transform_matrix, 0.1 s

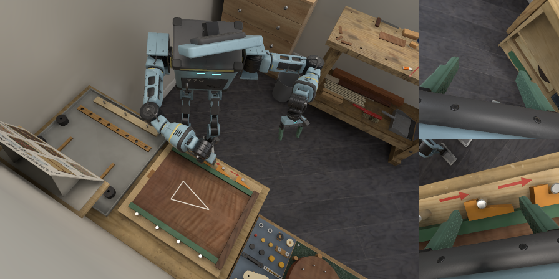R 545 3 79, -21 14 -97, 53 85 0, 90. L 438 447 137, 42 7 -90, 17 -98 0, 90. Base. Camera 1068 -93 1267, -47 9 -88, 3 100 9
right matrix: -0.820 0.532 -0.211 0.545 0.514 0.847 0.136 0.003 0.250 0.003 -0.968 0.079; gripper: 0.090
left matrix: 0.891 0.174 0.420 0.438 0.158 -0.985 0.071 0.447 0.426 0.003 -0.905 0.137; gripper: 0.090
base: 0.000 0.000 0.000

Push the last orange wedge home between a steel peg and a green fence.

right matrix: -0.820 0.532 -0.210 0.520 0.514 0.847 0.135 0.018 0.250 0.003 -0.968 0.101
